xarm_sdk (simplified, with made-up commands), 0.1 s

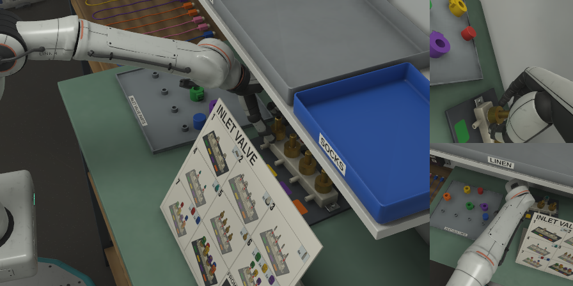R 787 26 68, 31 -28 -91, 71 70 3, 25, tips 21 34 177, 21 99 178, 8 62 106, -14 57 94, -30 56 85. Base. Camera 407 -1131 1130, 14 72 -68, 98 -22 -3
arm.set_servo_cartesian([786.8, 25.5, 67.6, 178.1, 24.9, 133.5])
arm.set_gripper_position(157)
arm.move_thumb(21.2, 34.1, 176.6)
arm.move_index(21.5, 98.9, 178.3)
arm.move_middle(8.4, 62.2, 106.0)
arm.move_ring(-14.2, 57.4, 94.0)
arm.move_little(-30.0, 55.7, 84.7)
base.move(0.0, 0.0, 0.0)

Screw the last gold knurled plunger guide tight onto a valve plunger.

arm.set_servo_cartesian([786.5, 24.4, 65.4, 178.2, 24.8, 134.1])
arm.set_gripper_position(107)
arm.move_thumb(21.3, 39.1, 176.6)
arm.move_index(21.5, 92.9, 178.2)
arm.move_middle(8.3, 61.2, 106.0)
arm.move_little(-29.6, 55.8, 84.9)
